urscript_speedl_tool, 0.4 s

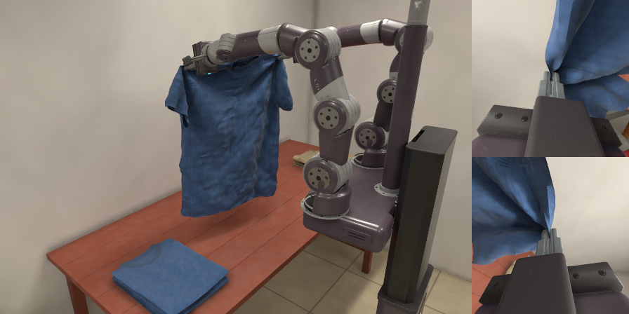R 177 168 1461, -63 31 71, -11 -94 31, 3. L -159 169 1231, -62 31 72, 12 95 -30, 3. Base. Camera 1690, -1 38 93, 100 2 0

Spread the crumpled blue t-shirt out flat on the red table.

speedl(in_tool([0.006, 0.000, 0.000, 0.00, 0.00, 0.00]), a=5) # right
rq_move(255) # right
speedl(in_tool([-0.006, 0.002, 0.000, 0.00, 0.00, 0.00]), a=5) # left
rq_move(239) # left
set_base([-0.002, -0.015, 0.039])
